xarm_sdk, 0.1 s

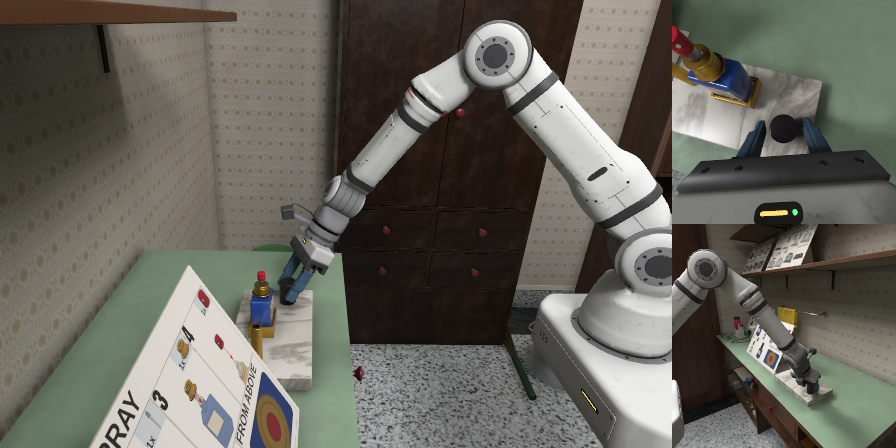R 655 -181 62, 49 17 -85, 32 -95 0, 52. Camera 608 629 573, -5 -91 -41, -100 4 4
arm.set_servo_cartesian([655.3, -180.6, 61.8, 180.0, -31.5, 18.8])
arm.set_gripper_position(400)

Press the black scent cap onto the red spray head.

arm.set_servo_cartesian([655.6, -180.6, 60.8, 180.0, -31.5, 18.8])
